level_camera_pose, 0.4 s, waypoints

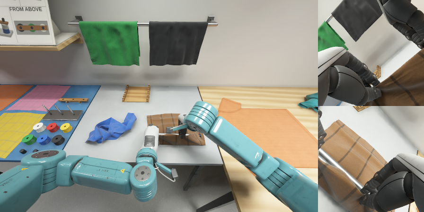R 100 466 293, 0 99 -14, 0 14 99, 0, tips 15 39 125, 22 50 126, 4 49 125. L -21 458 285, 1 81 58, -1 58 -81, 0, tips 14 -41 124, 21 -54 126, 4 -53 124. Base. Head 0 45. Camera 1290, 0 71 71, 100 0 0
R525617323500599486500514599000t500500500i500500500m500500500 L495614321501581558499558419000t500500500i500500500m500500500 B500500500 E500500

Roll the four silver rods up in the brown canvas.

R525615323500599490501510599000t502517494i499487495m500495497 L495614322501581558499558419000t503485495i499511496m500503499
